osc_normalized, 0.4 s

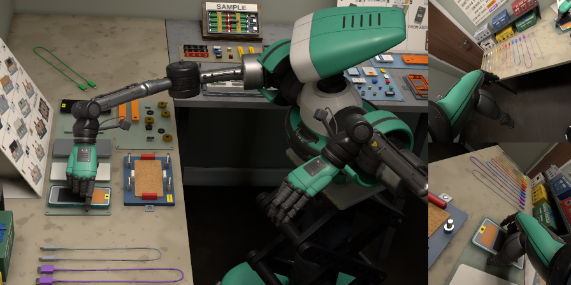R 696 -145 19, 0 -1 -100, 42 91 0, 57, tips 15 -3 124, 15 96 125, 6 43 74, -10 40 66, -22 39 59. L 399 327 257, 0 -1 -100, -100 1 0, 96, tips 15 12 123, 21 -106 124, 4 -106 125, -13 -107 122, -28 -104 102. Base. Camera 1198 1230 1247, -44 -69 -58, -88 47 10

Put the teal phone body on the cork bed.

[-0.001, -0.001, -0.002, 0.000, 0.000, 0.000, 0.01, 0.001, 0.056, 0.000, 0.000, -0.056, 0.000, 0.000, 0.000, 0.000, 0.000, 0.000, 0.000, 0.000, 0.000, 0.000, 0.000, 0.000, 0.000, 0.000, 0.000, 0.000, -1.00, 0.000, 0.000, 0.000, 0.000, 0.000, 0.000, 0.000, 0.000, 0.000, 0.000, 0.000, 0.000, 0.000, 0.000, 0.000, 0.000, 0.000, 0.000]
